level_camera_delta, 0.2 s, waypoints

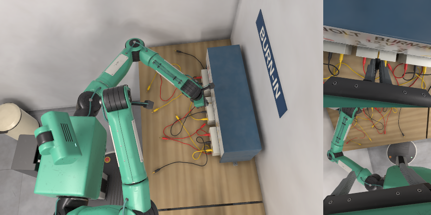R -195 961 404, -2 97 26, 6 26 -96, 110. L 130 1447 625, 42 91 2, 6 -1 -100, 11. Base. Camera 1611, -7 92 39, 100 8 0

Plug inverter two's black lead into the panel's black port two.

R501500500 L511500500500500500489 B500500500
